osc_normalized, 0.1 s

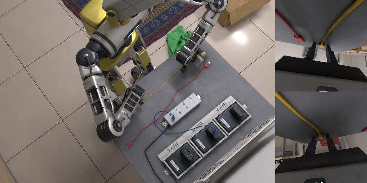R 203 -304 16, -18 -68 -71, 97 -26 0, 33. L 354 257 16, 18 69 -70, -97 25 0, 33. Base. Camera 570 -478 1446, -24 24 -94, 79 61 -5

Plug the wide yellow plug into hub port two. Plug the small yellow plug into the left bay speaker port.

[0.000, 0.000, 0.000, 0.000, 0.000, 0.000, 1.00, 0.000, 0.000, 0.000, 0.000, 0.007, 0.001, 1.00, 0.000, 0.000, 0.000]
